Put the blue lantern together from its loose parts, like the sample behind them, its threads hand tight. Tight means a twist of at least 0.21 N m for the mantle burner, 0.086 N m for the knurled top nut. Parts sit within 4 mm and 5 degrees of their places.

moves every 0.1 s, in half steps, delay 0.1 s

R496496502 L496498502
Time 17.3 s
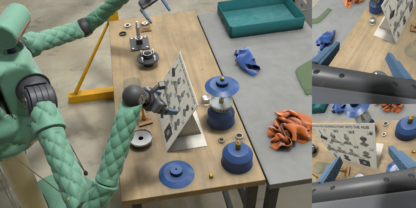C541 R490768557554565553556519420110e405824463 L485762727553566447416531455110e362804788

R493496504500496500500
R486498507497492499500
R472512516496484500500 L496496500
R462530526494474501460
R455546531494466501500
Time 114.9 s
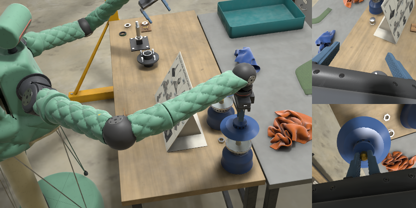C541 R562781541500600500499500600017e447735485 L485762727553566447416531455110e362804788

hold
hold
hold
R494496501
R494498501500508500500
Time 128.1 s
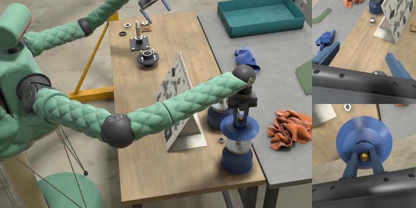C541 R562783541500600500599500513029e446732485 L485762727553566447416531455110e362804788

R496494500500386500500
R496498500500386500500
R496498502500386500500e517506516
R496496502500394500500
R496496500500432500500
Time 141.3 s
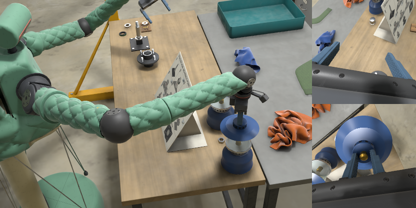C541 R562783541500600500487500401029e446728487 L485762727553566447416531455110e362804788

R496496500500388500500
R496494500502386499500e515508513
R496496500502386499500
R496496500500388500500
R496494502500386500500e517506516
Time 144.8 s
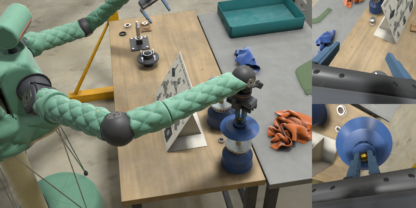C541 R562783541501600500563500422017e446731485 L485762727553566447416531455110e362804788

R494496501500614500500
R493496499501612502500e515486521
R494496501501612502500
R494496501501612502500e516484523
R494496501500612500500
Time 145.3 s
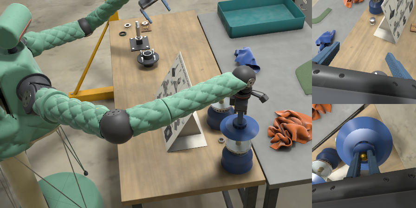C541 R562783541500600500466500406017e445727486 L485762727553566447416531455110e362804788

R494496501500612500500e514482524
R495496503500616500500
R495496503501614502500e515484526
R493496504501612502500
R495496503501614502500e515482526
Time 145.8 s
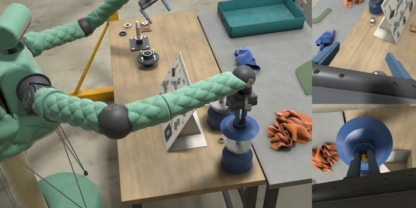C541 R562783541500600500402500480017e445724488 L485762727553566447416531455110e362804788

R495496503500614500500
R494496501500606500500e515482526
R496494500500568500500
R494494501501528502500
R494494501
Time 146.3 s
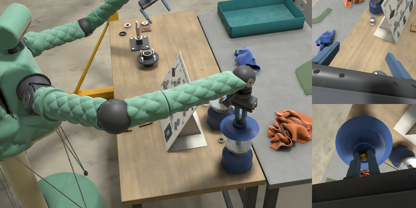C541 R562783541500600500423500563017e444720489 L485762727553566447416531455110e362804788

hold
R494494501500500500517
hold
hold
hold
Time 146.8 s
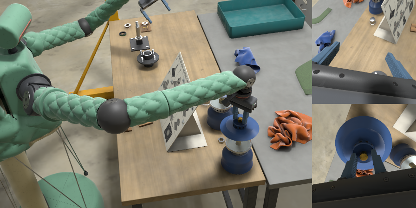C541 R562783541500600500424500565034e444719489 L484762727553566447416531455110e362804788

hold
hold
hold
hold
hold
hold
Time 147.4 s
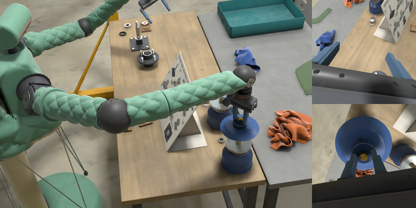C541 R562783541500600500424500565034e444719490 L485762727553566447416531455110e362804788

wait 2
R496494500500454500500
R496494500499408498500e518518509
R495496498499386498500
R495498498500386500500
R496496500500384500500e519516511
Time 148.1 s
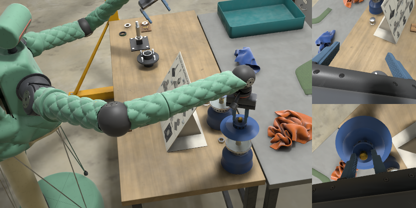C541 R561783541500600500402500519034e445722488 L485762727553566447416531455110e362804788

R496494502500392500500
R496494500500430500500
R496496500500474500500
hold
R496496500500500500466
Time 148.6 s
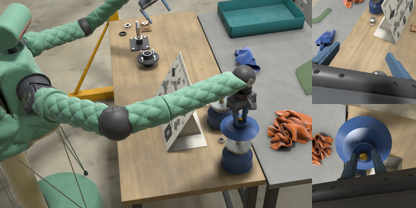C541 R561783541500600500414500449034e445725487 L485762727553566447416531455110e362804788

hold
hold
hold
R494496501499508498500
R496496500500548500500
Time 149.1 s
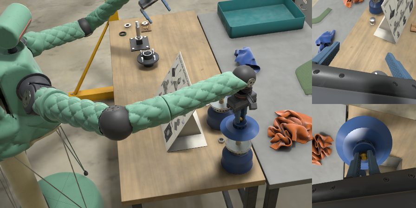C541 R562783541500600500414500448017e445725487 L485762727553566447416531455110e362804788

R495496498500590500500e515488521
R495496498500612500500
R495496498500618500500
R494496501500618500500e513480527
R494494501500612500500
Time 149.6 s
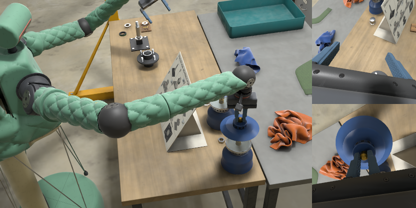C541 R562783541500600500402500518018e444722488 L485762727553566447416531455110e362804788

R494494501500570500500
R494494501500528500500
R494494501500508500500
hold
hold
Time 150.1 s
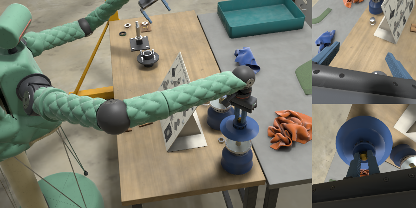C541 R562783541501600500424501565017e444719489 L485762727553566447416531455110e362804788

R495494503500502500517
hold
hold
hold
hold
hold
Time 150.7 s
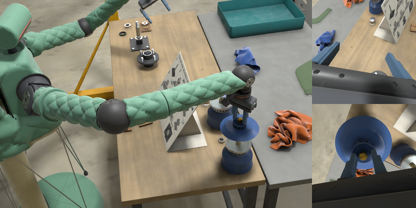C541 R561783541501600500424500566034e444719489 L484762727553566447416531455110e362804788

hold
hold
R496486500
R496474500
R496456500499500498500
R494442496499500494526e506488513
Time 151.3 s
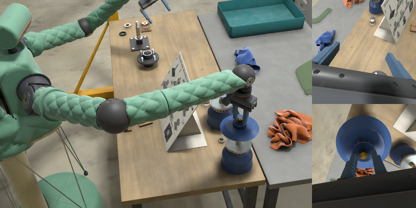C541 R561781541500600500425500566034e444719489 L485762727553566447416531455110e362804788

R488436486496500484500e484498486
R479440470495500471500
R468450458495500467500
R462458452494500465500e454562431
R462466452493500468500e461598430
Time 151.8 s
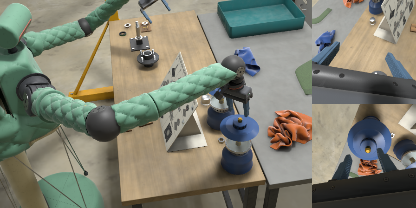C541 R558767536518598497426515565060e434721479 L485762727553566447416531455110e362804788

R463472453494500470500
R465476457495500471500
R463476458495500471500
R467482465495500476500
R476488474496500484500
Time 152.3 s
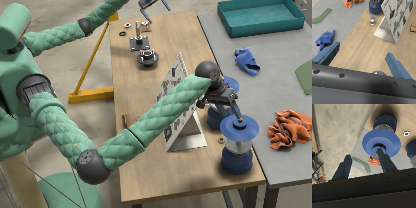C541 R550760524545589493434538564060e425754462 L485762727553566447416531455110e362804788

R485492487497500490500
R491496496
hold
R496496500
hold
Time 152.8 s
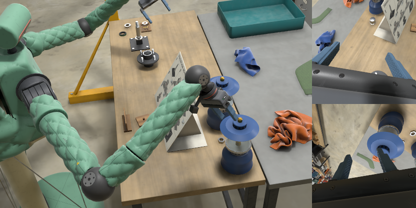C541 R547759520552585492437545564060e425771461 L485762727553566447416531455110e362804788

hold
hold
hold
hold
hold
